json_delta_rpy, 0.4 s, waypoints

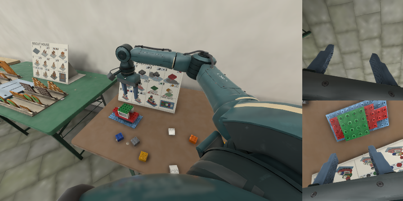R 524 -204 932, 0 3 -100, 90 43 1, 61. L 344 318 896, 0 -1 -100, -89 45 -1, 72. Base. Head -34 40. Camera 99 -48 1258, 63 -43 -64, -56 -83 0

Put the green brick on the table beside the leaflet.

{"right": {"position": {"x": 12.1, "y": -83.6, "z": 80.3}, "rotation": {"roll": 9.6, "pitch": 4.3, "yaw": -26.4}}, "left": {"position": {"x": 0.1, "y": 0.0, "z": -0.3}}}
